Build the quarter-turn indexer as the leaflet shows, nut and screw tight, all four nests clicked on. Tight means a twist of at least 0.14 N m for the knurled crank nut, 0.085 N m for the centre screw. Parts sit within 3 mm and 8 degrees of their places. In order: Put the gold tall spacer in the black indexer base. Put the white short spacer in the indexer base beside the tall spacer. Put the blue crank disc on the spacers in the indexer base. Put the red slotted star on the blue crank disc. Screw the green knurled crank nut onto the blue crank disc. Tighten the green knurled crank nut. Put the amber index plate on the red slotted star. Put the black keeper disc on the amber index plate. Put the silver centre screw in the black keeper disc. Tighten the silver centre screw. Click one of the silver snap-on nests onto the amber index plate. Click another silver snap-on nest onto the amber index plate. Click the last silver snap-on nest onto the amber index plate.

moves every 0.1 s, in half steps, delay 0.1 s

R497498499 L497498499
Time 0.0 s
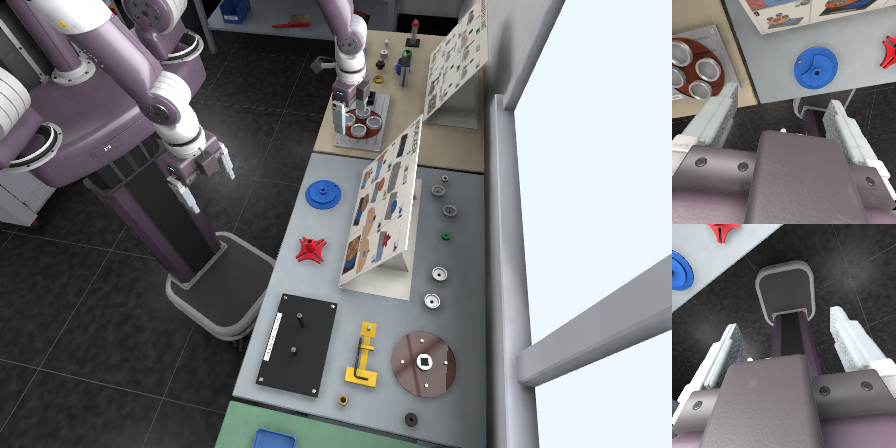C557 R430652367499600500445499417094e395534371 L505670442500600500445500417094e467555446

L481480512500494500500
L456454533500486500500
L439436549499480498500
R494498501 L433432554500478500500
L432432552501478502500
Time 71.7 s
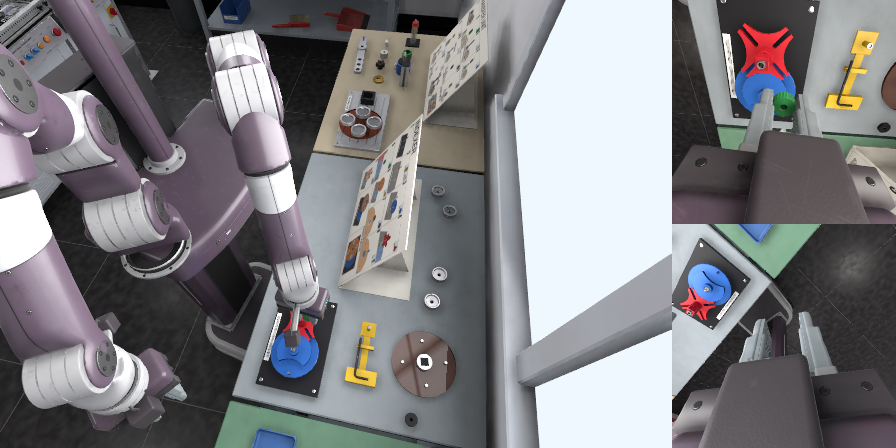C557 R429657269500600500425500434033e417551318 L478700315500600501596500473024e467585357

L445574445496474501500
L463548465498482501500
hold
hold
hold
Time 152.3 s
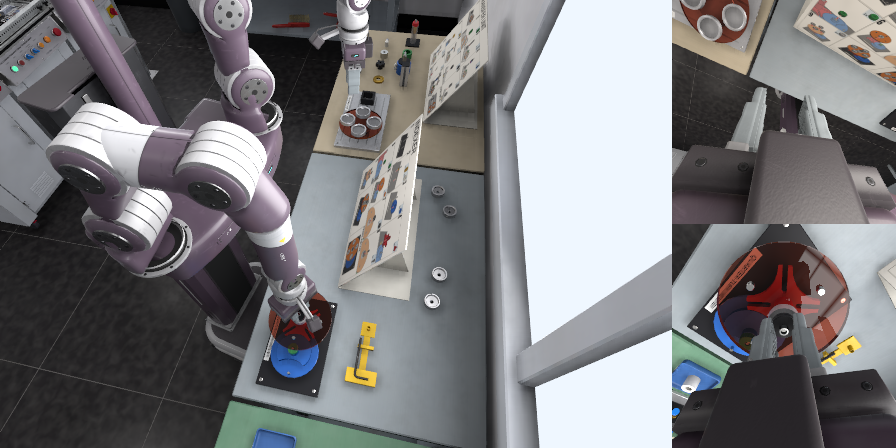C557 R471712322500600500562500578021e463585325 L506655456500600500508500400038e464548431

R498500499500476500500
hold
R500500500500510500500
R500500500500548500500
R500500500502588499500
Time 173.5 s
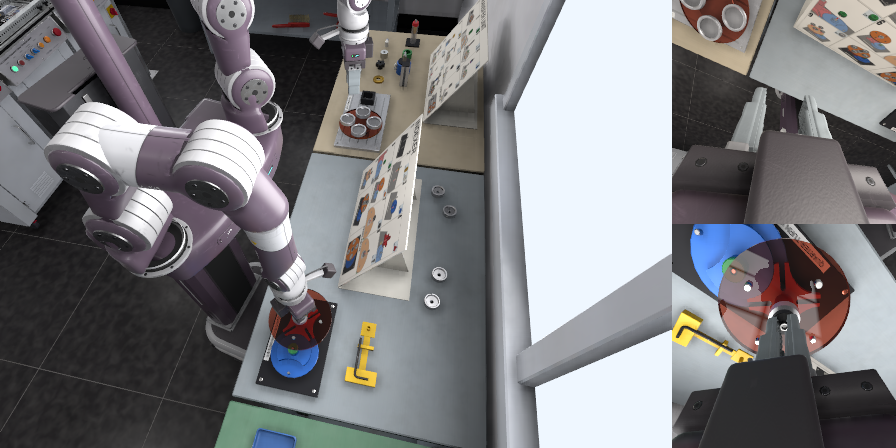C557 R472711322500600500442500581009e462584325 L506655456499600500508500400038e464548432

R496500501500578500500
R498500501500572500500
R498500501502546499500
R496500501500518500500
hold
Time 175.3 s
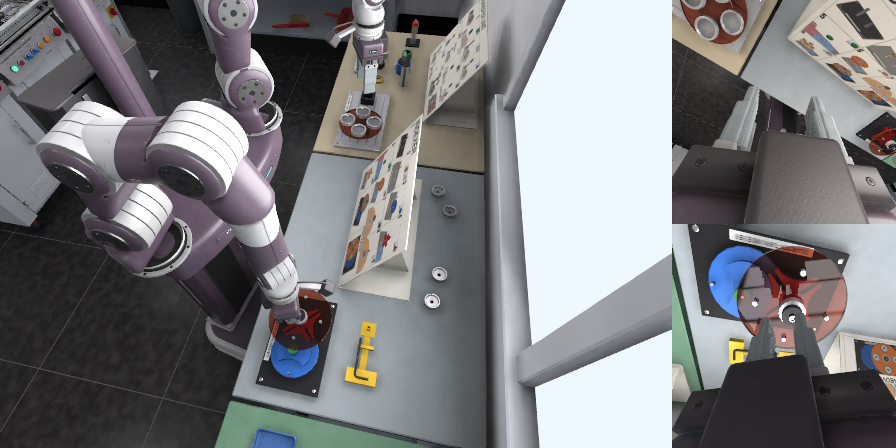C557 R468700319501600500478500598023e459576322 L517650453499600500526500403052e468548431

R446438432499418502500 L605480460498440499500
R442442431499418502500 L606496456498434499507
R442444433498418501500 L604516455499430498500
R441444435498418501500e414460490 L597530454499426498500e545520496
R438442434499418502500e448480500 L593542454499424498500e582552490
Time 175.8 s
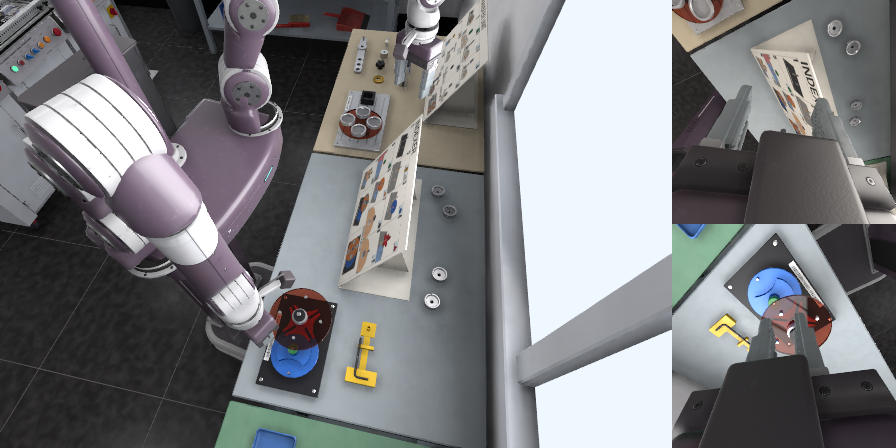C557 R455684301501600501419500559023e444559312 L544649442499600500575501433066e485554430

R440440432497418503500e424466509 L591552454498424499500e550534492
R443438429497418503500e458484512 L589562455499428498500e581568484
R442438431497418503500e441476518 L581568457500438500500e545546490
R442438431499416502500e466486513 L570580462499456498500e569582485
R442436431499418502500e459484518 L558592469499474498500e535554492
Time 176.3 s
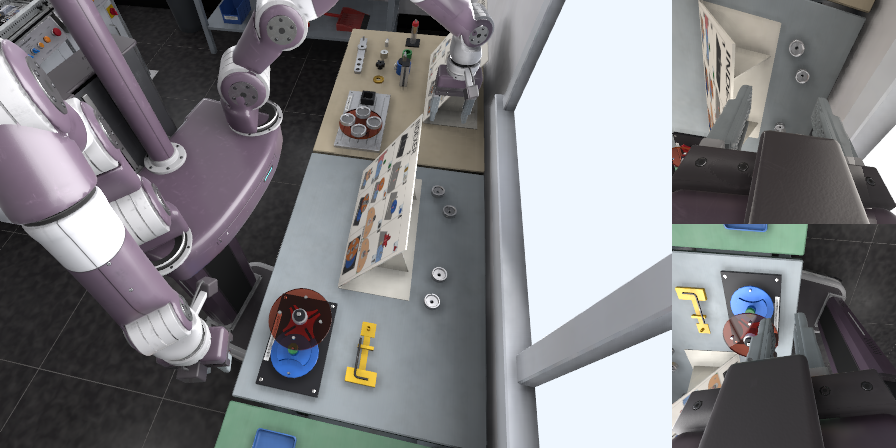C557 R440666282501600501402501481023e422549314 L569666430499600500600501492066e510574426

R442438433497418503500 L540604479499500498500
R445440436497422503500 L525610487499524498500
R464462460499450504500e490494501 L509616495499544498500e529586498
L496616501499558496500
L491614505499564496500
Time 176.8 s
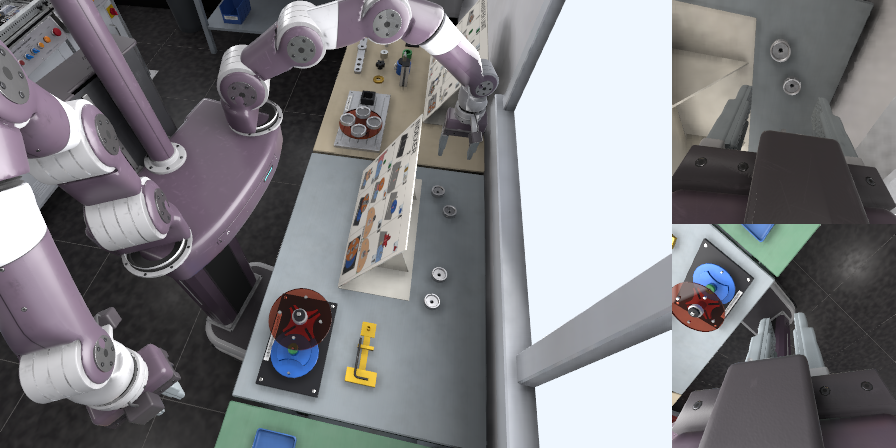C557 R430655270500600501424501435023e417547316 L575692427499600500597501474066e520591425

R498498499498500501500 L490612507499566498500
L490614507499566498500
L487608506501562498500
R496500501 L491570505501540498500
L494524502499516498500
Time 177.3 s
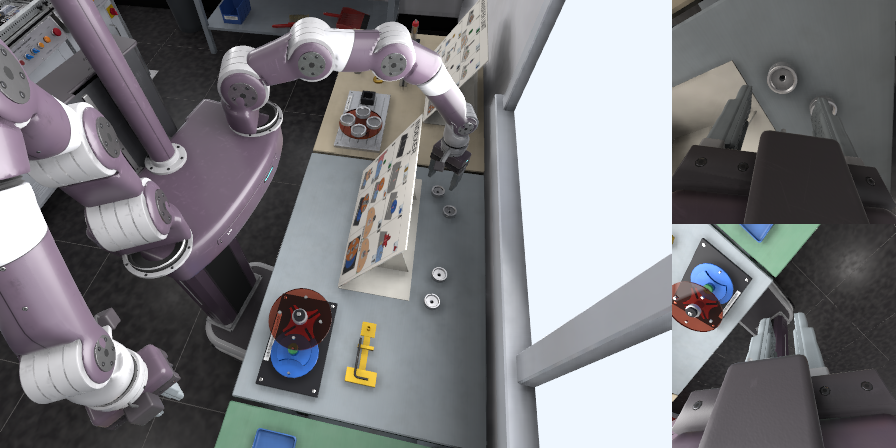C557 R430655270500600500424500435023e417547316 L573720428499600500568501427066e525612426

L496500501499504498500
hold
hold
hold
hold
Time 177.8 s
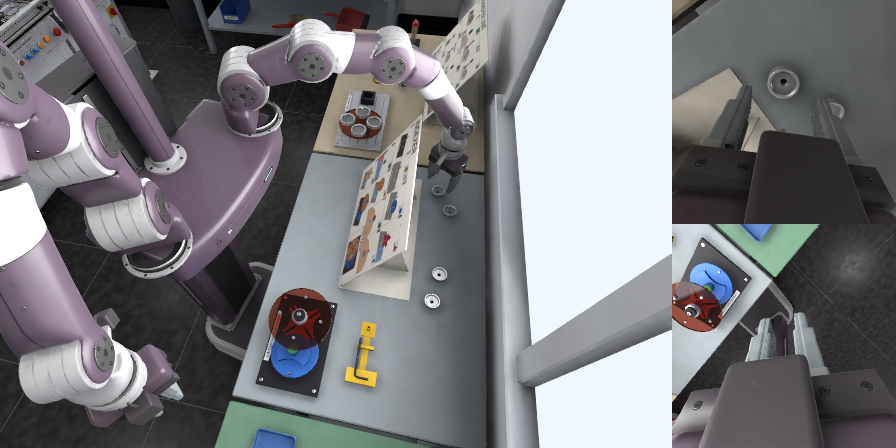C557 R430655270500600500424500435023e417547316 L573721429500600499566500424066e525614426

hold
L501524502500500500493
L501550504502500499487
L501556504
L501544502
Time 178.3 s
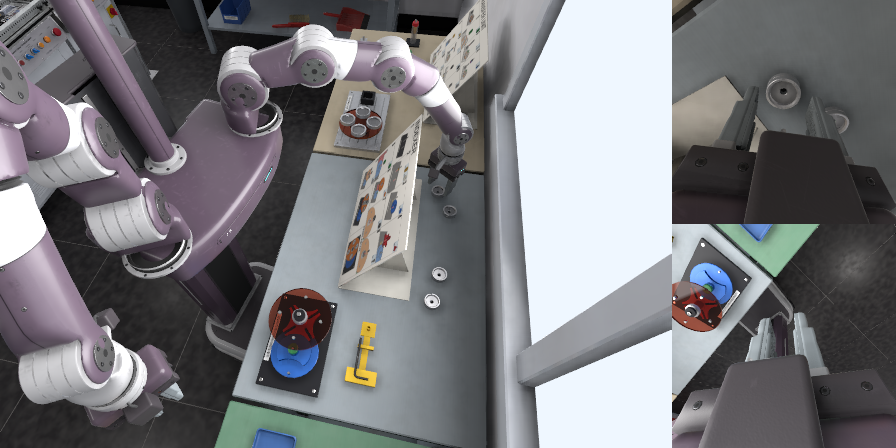C557 R430655270500600500424500435023e417547316 L573728429500600500566500424053e525619426

L498524501
hold
hold
L498498501500500500460
L498498501500500500460
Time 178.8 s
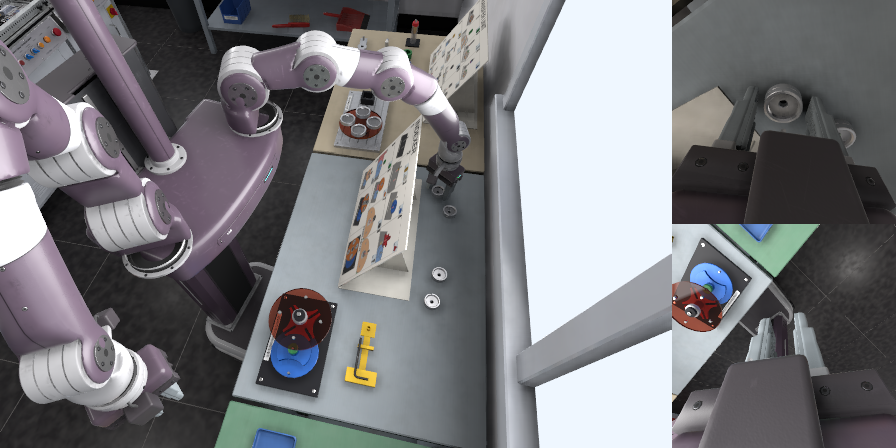C557 R430655270500600500424500435023e417547316 L573733429500600500566500424042e526625426

L500498500500500500460
L500498500500500500490
L498496501500500500490
L498486501499500498490
L498474501
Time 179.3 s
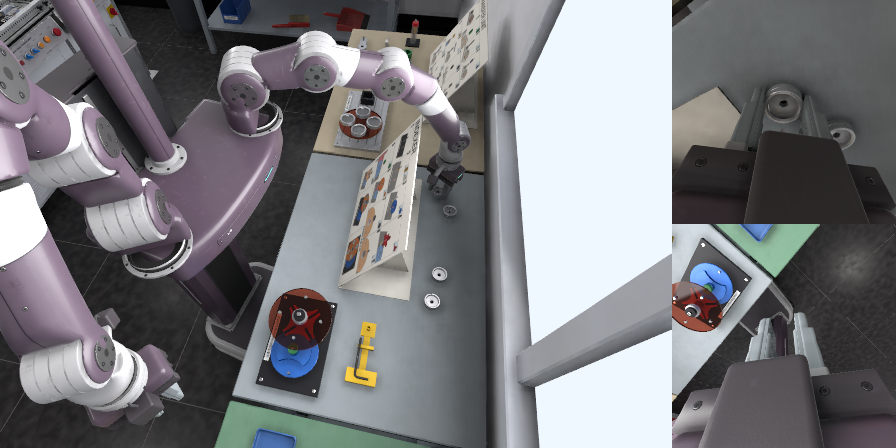C557 R430655270500600500424500435023e417547316 L573732429500600500566500424039e526625426

L498458501
L496450501
L498464501
L498486501
hold
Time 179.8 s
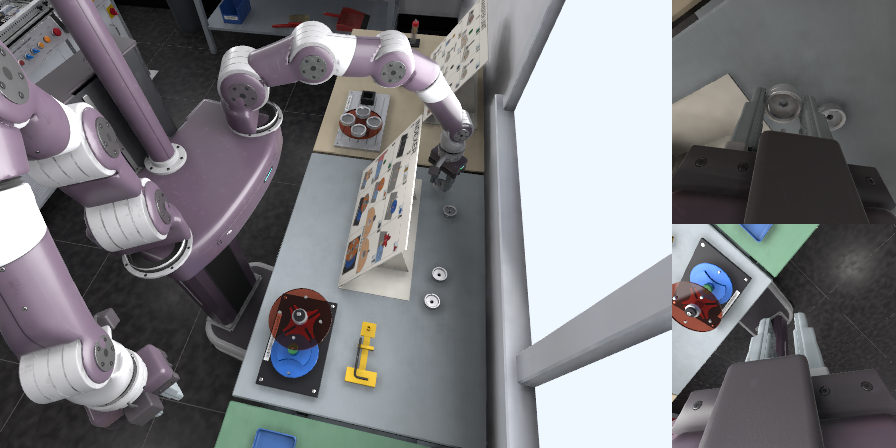C557 R430655270500600500424500435023e417547316 L573724429500600500566500424039e525616426

L500498500
hold
hold
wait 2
L497456480501478502500
L494416462501454502500
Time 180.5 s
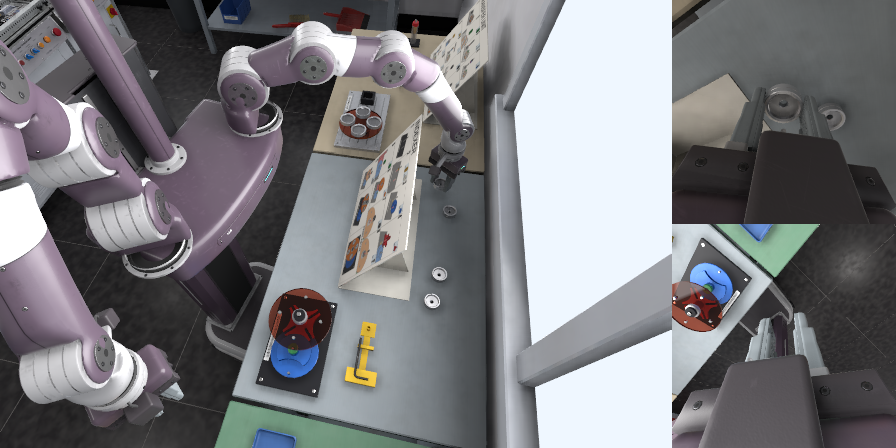C557 R430655270500600500424500435023e417547316 L573724429500600500566500424039e525616426

L493394452500444500500
L491396451498444501500
L492394450499444502500
L493394452499444502500
L492396450499444502500
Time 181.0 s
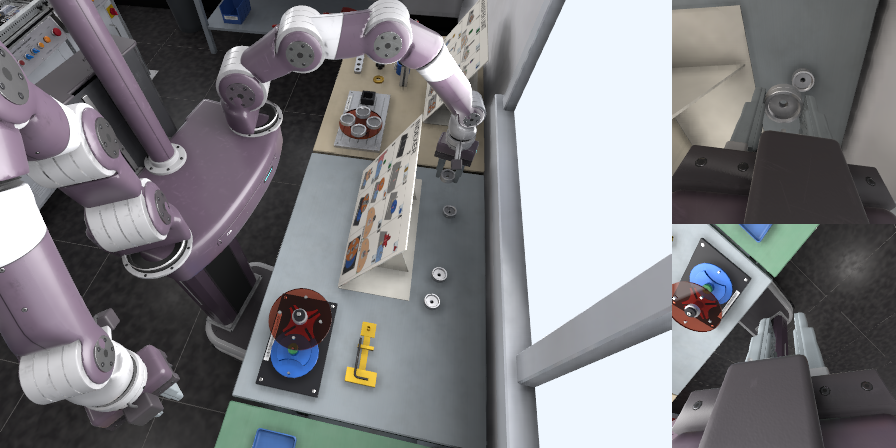C557 R430655270500600500424500435023e417547316 L572700418501600500592500462039e520596419

L490398449499446502500
L481400447501454502500
L470404444501466502500
L454414440499482502500
L439426438499498502500
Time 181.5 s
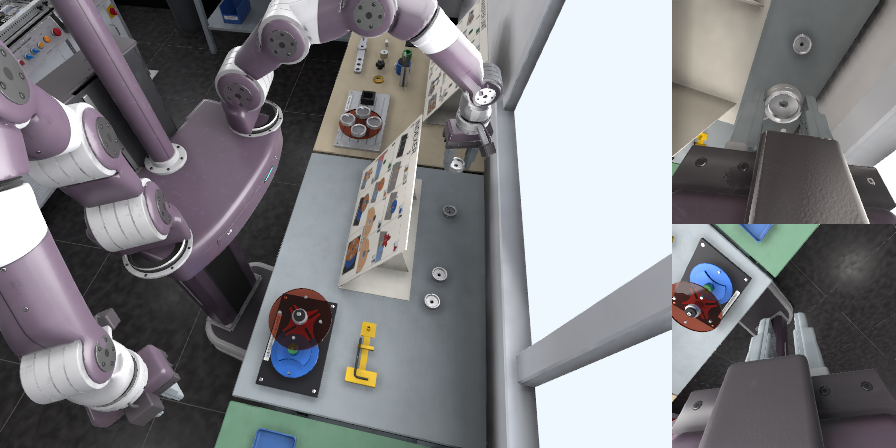C557 R430655270500600500424500435023e417547316 L569674404500600501600500504039e511579412

L425440438498516501500
L416454438500530500500
L408464438501540502500
L406472439499546504500
L405474441499550502500
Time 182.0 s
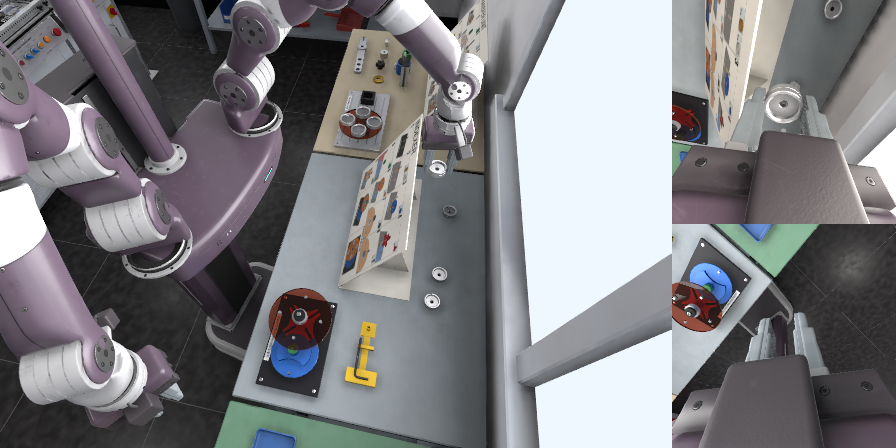C557 R430655270500600500424500435023e417547316 L550660388501600501599499488039e495564406

L403476442499552502500
R499498502 L403476442501552502500
L403474442501552502500
L403474442499552502500
L403476442499552502500
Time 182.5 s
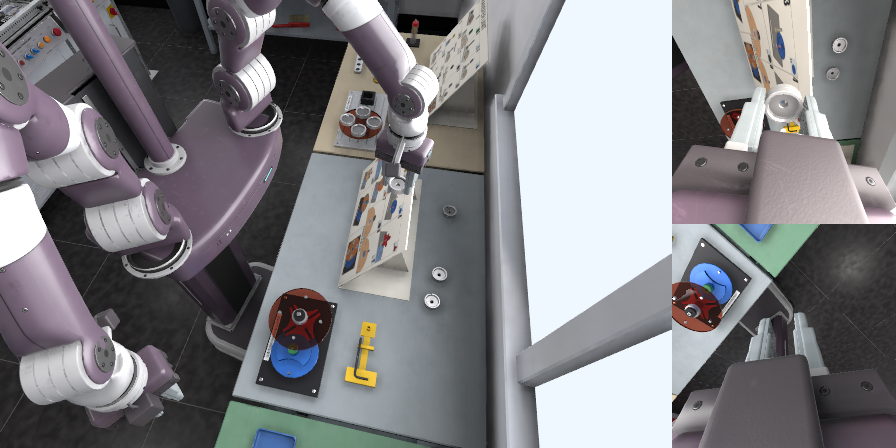C557 R430655270500600500424500435023e417547316 L526654371501600501584500445039e479555401

L405476441499552502500
L405478441499550502500
L404486439499550502500
L408498436499548502500
L420522435499540502500
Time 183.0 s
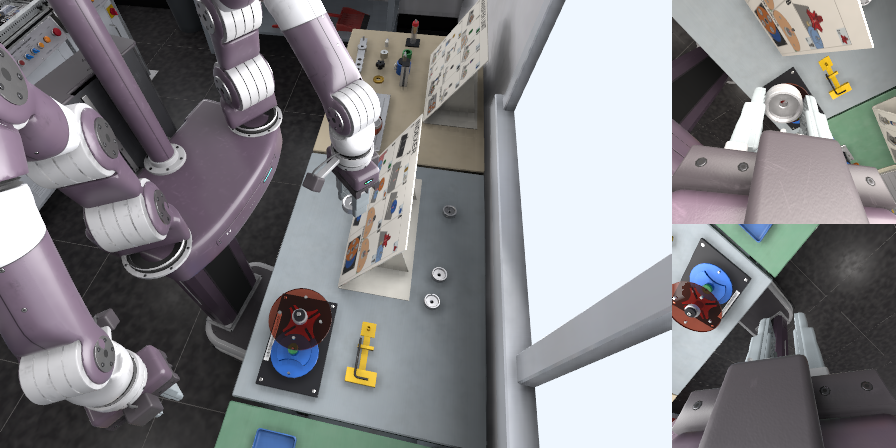C557 R430655270500600500424500435023e417547316 L502649355501600500551500414039e466551399

L432548436499530502500
L452574441499518502500
L471590448
L485600454498500501500
L495602458498496501500
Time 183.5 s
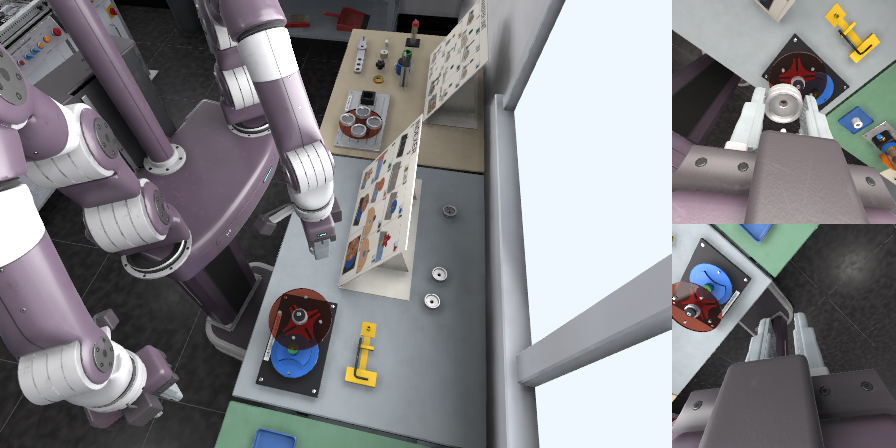C557 R429655270500600500424500435023e417547316 L487663339500600501530501405039e465559384

L498604461498494501500
L496604462498492499500
L496604462498492499500
L496604462496494499500
L496604462496494499500
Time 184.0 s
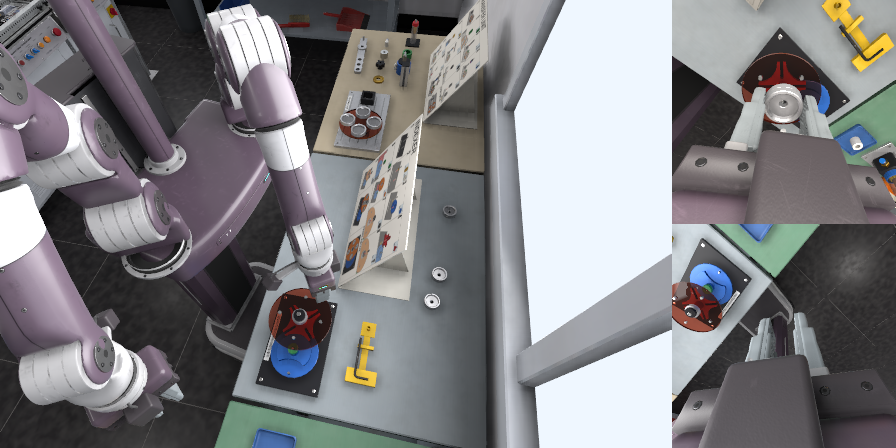C557 R430655270500600500424500435023e417547316 L486690328499600502535502406039e470578366

L496598464498494499500
L498562478
L498522494498498501500
hold
hold
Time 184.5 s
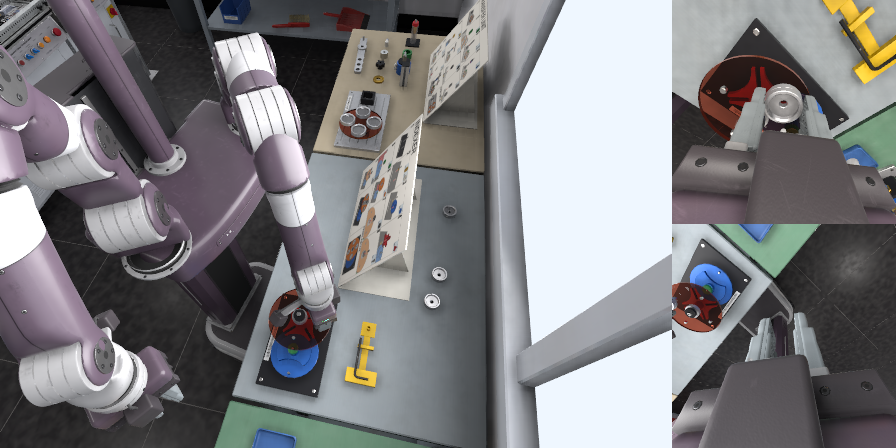C557 R430655269500600500424500435023e417547316 L486709320499600501539501408039e472594356

hold
hold
L499512498499500498500
L499524498
L498526501498500499500
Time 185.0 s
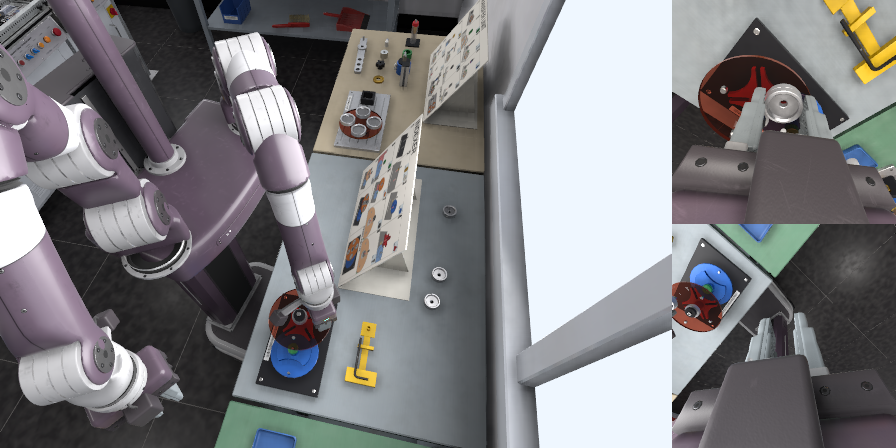C557 R430655270500600500424500435023e417547316 L486710320500600501539501408039e472595356

L499522502
L499518502
L501516502
L501510502
hold
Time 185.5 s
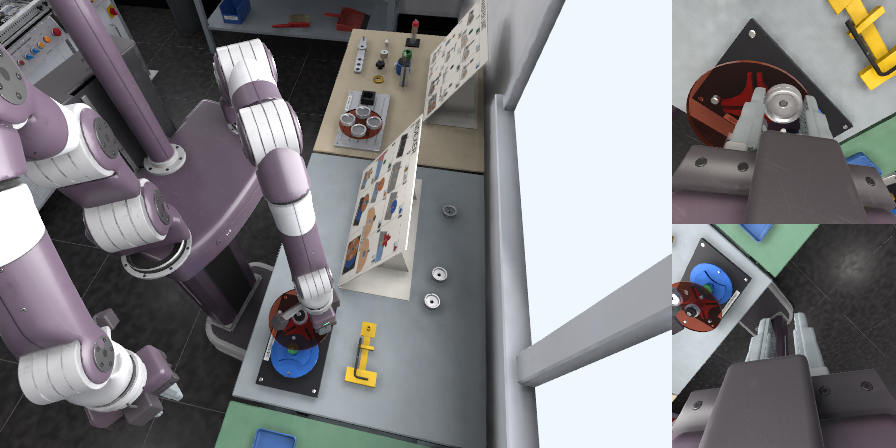C557 R429655270500600500424500435023e417547316 L485715320500600500539500408039e472599355

hold
L501506502500500500509
L501504502
L501500502499500498509
L501496502499500498509
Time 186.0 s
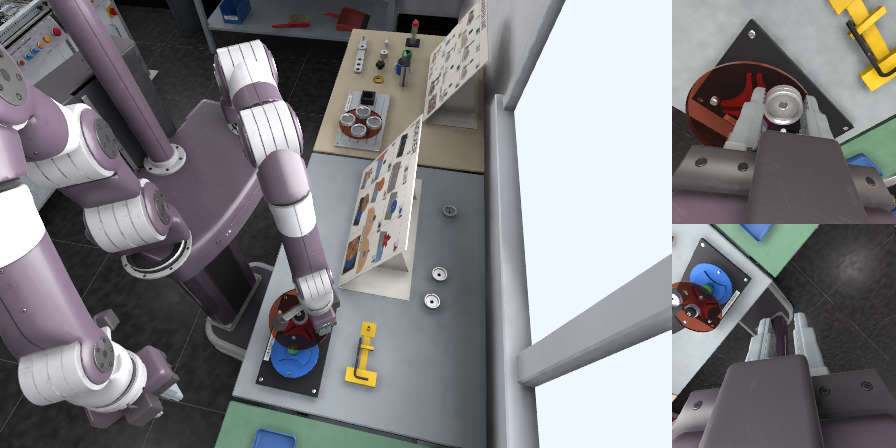C557 R430655270500600500424500435023e417547316 L486716320500600500539500408040e472600354

L501494502
L501492502
L501490502
L500488500
L500486500
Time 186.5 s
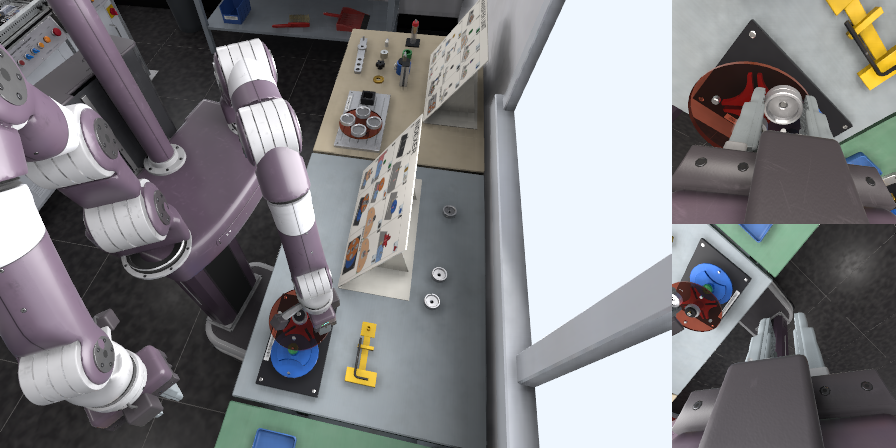C557 R430655270500600500424500435023e417547316 L486715320501600500539500408040e472599355

L498486501
hold
hold
hold
L501498502498500501514
L501498502498500501513
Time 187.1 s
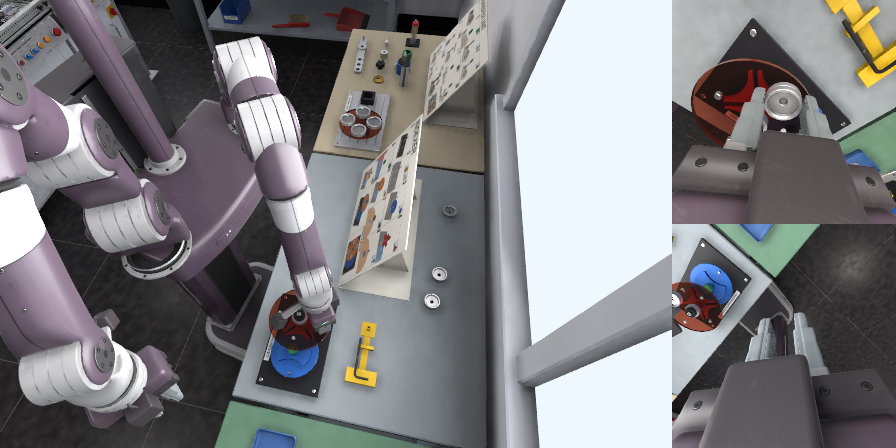C557 R430655270500600500424500435023e417547316 L486713320501600500539500408040e472597355

hold
hold
hold
hold
L519474493500498500503
L545458481500498500507
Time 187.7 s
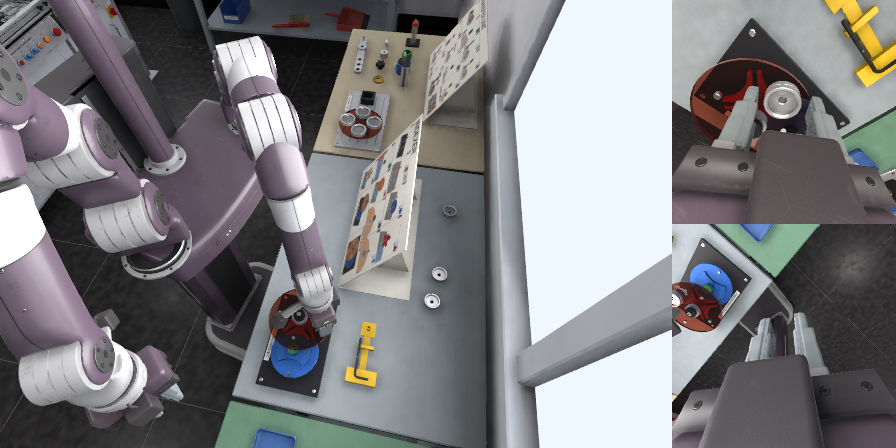C557 R430655270500600500424500435023e417547316 L486713320500600500539500408053e472597355

L571476470500496500500
L587508468500494500503
L599524475500490500500
L603528488500486500503
L603530505499484498500
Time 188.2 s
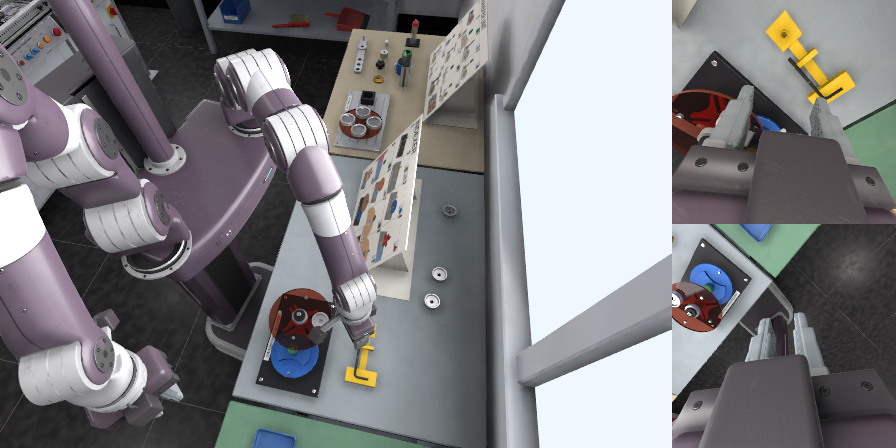C557 R430655269500600500424500435023e417547316 L507711313500600500545500411066e482603356

L600530518499482498500
L601528526498480499500
L600526532498480499500
L598526539
L594524547499500496500
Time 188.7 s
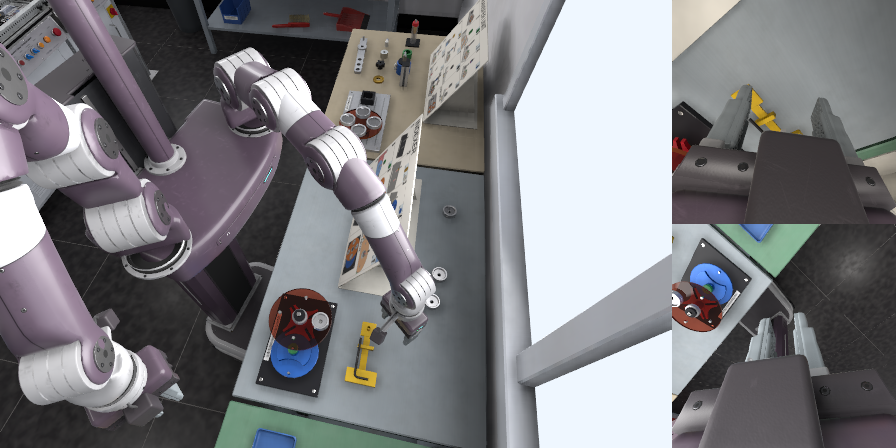C557 R430655270500600500424500435023e417547316 L536719319499600500559501419066e499622362

L587518559499516496500
L580514571499532498500
L568506581499550498500
L555502586499564498500
L545496587499572498500
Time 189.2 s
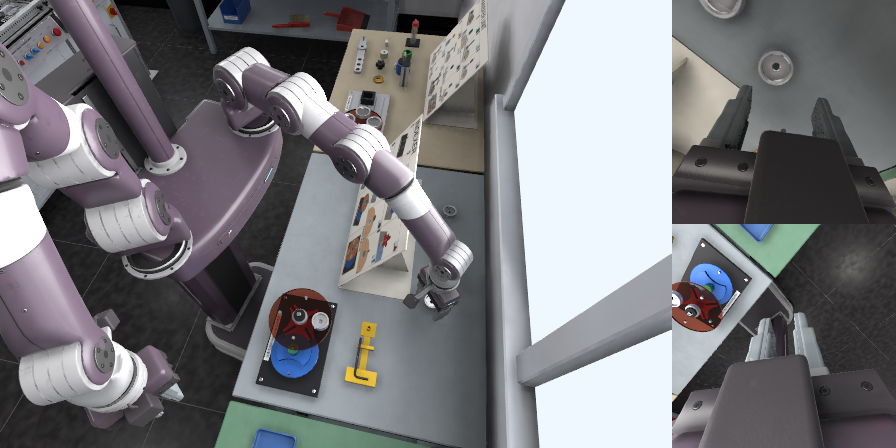C557 R430655270500600500424500435023e417547316 L554722335500600499535499406066e508628371

L536494585499576498500
L532492585501576498500
L530494577502570499500
L518496551502544499500
hold
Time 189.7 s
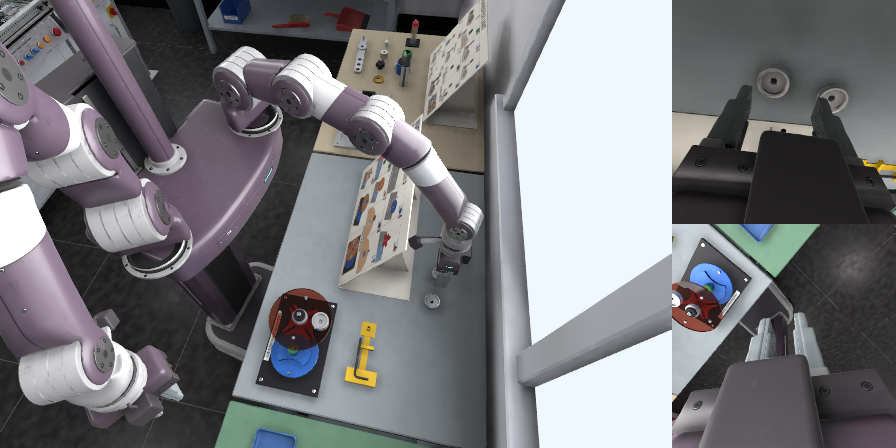C557 R430655270500600500424500435023e417547316 L563722356500600499471499404066e515621382

hold
L498498499500500500500
hold
L499498502
L499502504500500500493
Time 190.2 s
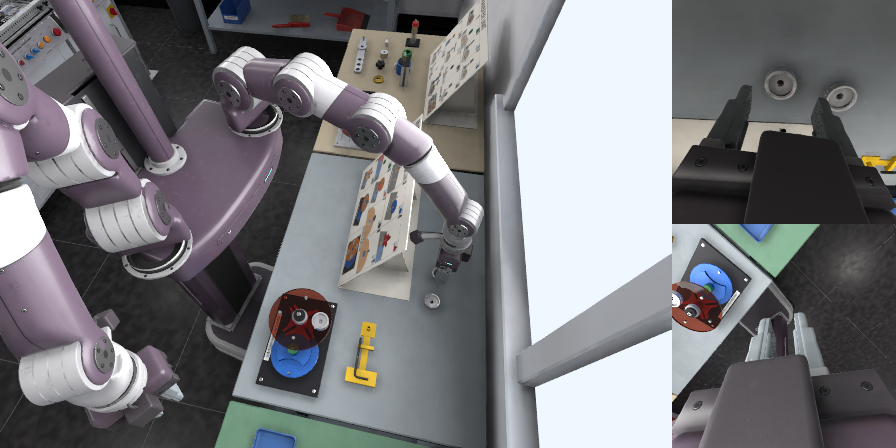C557 R430655270500600500424500435023e417547316 L563722357500600499468499405066e516621383

L502522506
L504544505502500499495
L502552506
L501544502500500500500
L499524502
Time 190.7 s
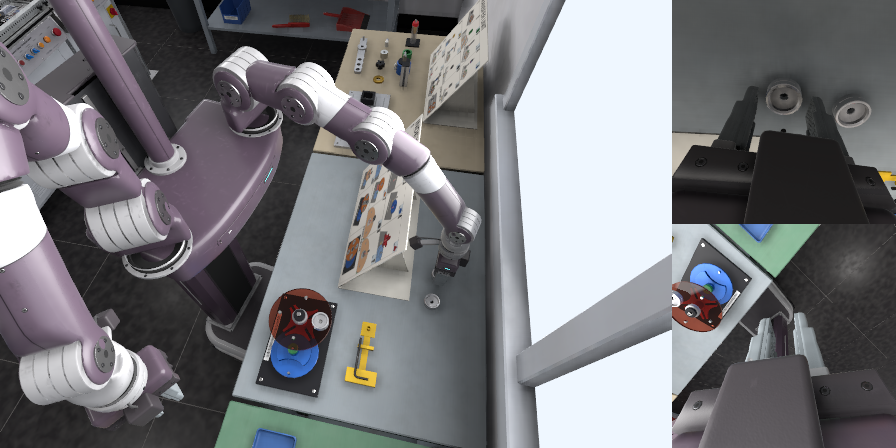C557 R430655270500600500424500435023e417547316 L564730358500600501468501405053e516629384

hold
hold
L500498500499500498460
L500498500500500500460
L498498501500500500460
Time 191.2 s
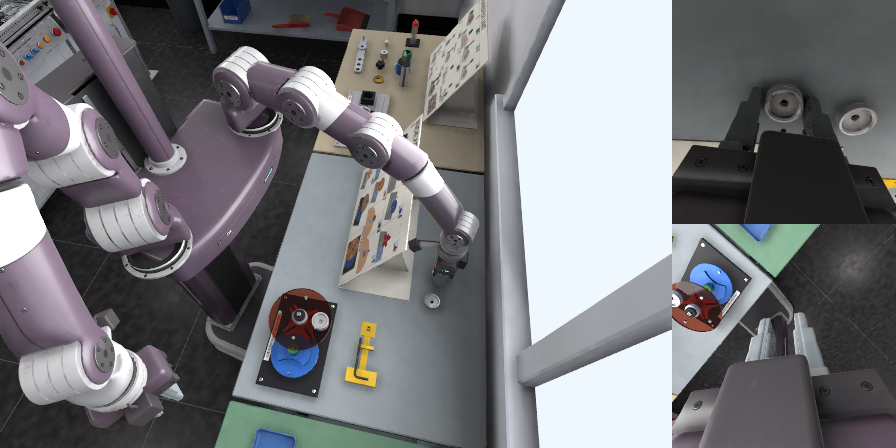C557 R430655270500600500424500435023e417547316 L564733358500600500468500405039e516633384

L499498502500500500490
L499496502500500500490
L499486502500500500490
L499474502
L498458501
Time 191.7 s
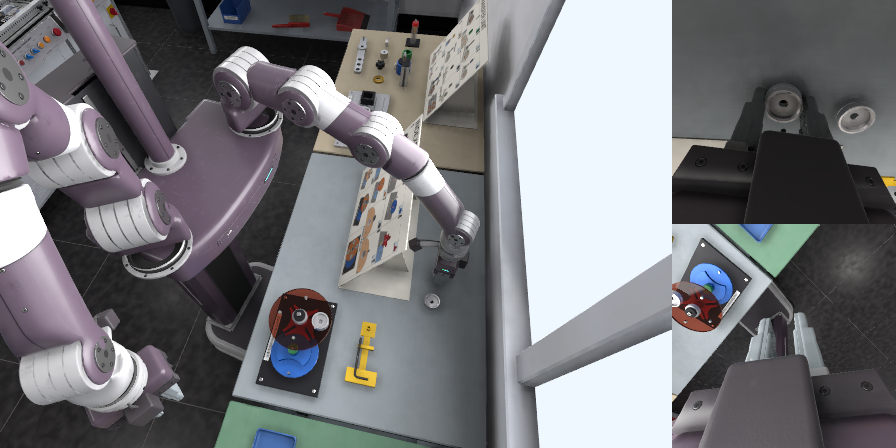C557 R430655270500600500424500435023e417547316 L564731358500600500468500405039e516632384

L498450501
L499464502
hold
L499498502
hold
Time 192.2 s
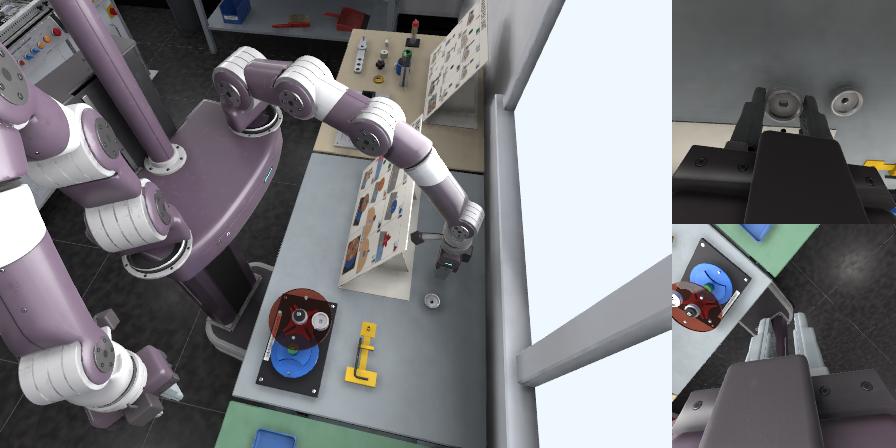C557 R430655270500600500424500435023e417547316 L564724358500600501468501405039e516624384

L497498497498494499500
L485494475498468499500
L472492452498440501500
L465492441501424502500
L462492438500420500500
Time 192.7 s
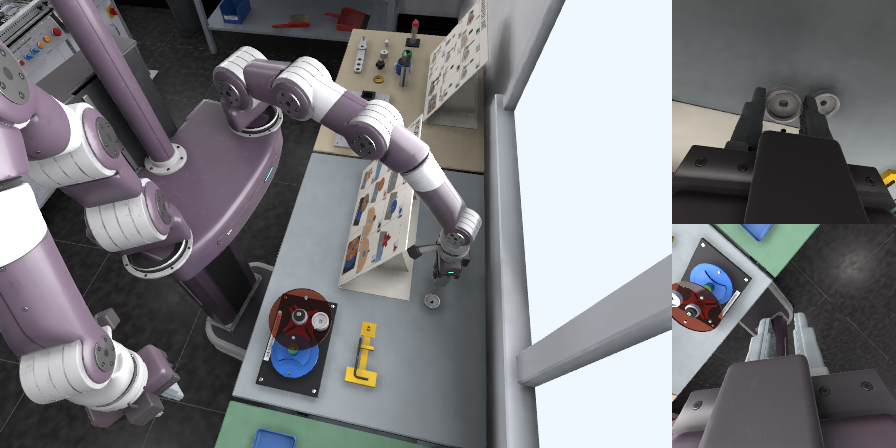C557 R430655270500600500424500435023e417547316 L561723351500600500497500400039e514623381

L464492437500422500500
L465492439498422501500
L465492439498420501500
L462490436498420501500
L452486430500428500500
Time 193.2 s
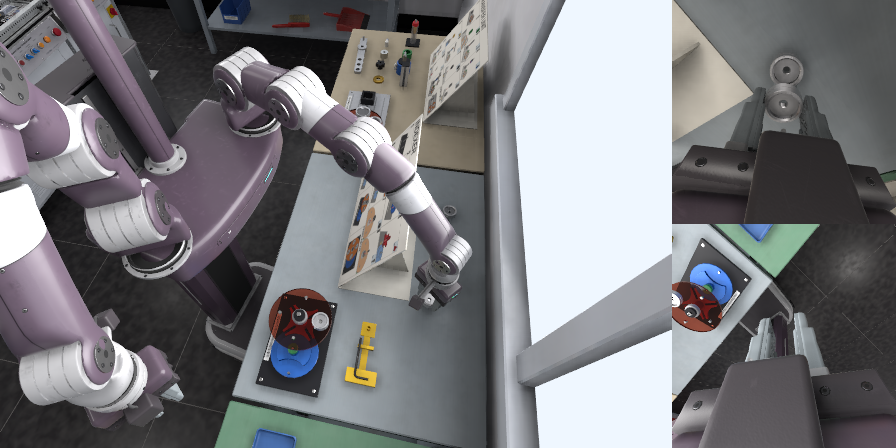C557 R430655270500600500424500435023e417547316 L552721334500600500564500423039e508625372

L442478427500440500500
L432466434500478500500
L428454443498520501500
L434452462498554501500
L443456481500572500500
